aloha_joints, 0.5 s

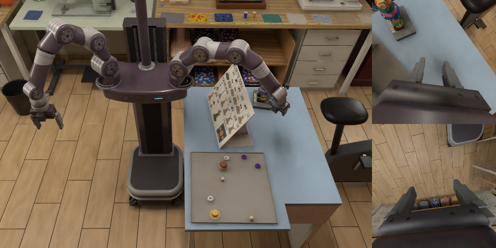R joints 43 13 27 102 0 38 -43, 322 -432 248, 0 0 -100, 0 100 0, 94. L joints 67 43 23 70 -43 44 -81, 169 703 197, -38 32 -87, 71 71 -4, 44. Torso joints 805. Base. Camera 1305 183 1374, -66 2 -75, 1 100 1
[1.162, 0.743, 0.401, 1.215, -0.749, 0.767, -1.411, 0.47, 0.749, 0.220, 0.475, 1.778, 0.000, 0.669, -0.749, 1.00, 0.805, 0.000, 0.000, 0.000]

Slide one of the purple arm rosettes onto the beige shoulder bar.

[0.921, 0.847, 0.443, 1.136, -0.930, 0.751, -1.270, 0.51, 0.749, 0.220, 0.475, 1.778, 0.000, 0.669, -0.749, 1.00, 0.805, 0.000, 0.000, 0.000]
